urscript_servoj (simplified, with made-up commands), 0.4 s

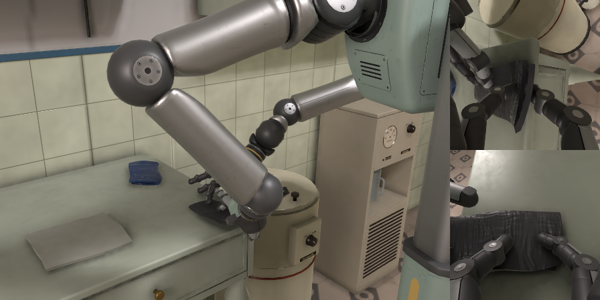R joints 54 -9 -99 68 -32 0 136, 331 345 872, -21 74 -64, 96 28 1, 28, tips 0 -24 145, 23 103 129, 0 22 146, -23 103 129. L joints -23 79 -82 126 62 -9 60, 222 318 869, 74 -20 -64, -67 -20 -71, 6, tips 0 10 144, 23 -93 137, 0 -14 148, -23 -92 138. Torso joints 846. Camera -634 701 1393, 87 -34 -34, -37 -93 0
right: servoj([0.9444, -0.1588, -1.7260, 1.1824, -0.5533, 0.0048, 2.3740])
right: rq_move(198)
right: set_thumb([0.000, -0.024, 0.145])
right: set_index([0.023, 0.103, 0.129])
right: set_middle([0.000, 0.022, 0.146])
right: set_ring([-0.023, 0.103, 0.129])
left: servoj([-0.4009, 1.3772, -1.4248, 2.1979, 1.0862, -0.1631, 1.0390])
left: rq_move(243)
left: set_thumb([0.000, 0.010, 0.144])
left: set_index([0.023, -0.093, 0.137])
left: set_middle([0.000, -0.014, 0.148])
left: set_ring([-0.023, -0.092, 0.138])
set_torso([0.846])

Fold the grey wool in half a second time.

right: servoj([0.9438, -0.1598, -1.7267, 1.1810, -0.5523, 0.0032, 2.3732])
right: rq_move(197)
right: set_thumb([0.000, -0.024, 0.146])
right: set_middle([0.000, 0.022, 0.147])
left: servoj([-0.3207, 1.5983, -1.3653, 2.3465, 0.8022, -0.2923, 1.2895])
left: rq_move(255)
left: set_thumb([0.000, -0.005, 0.137])
left: set_index([0.023, -0.085, 0.142])
left: set_middle([0.000, 0.014, 0.134])
left: set_ring([-0.023, -0.084, 0.143])
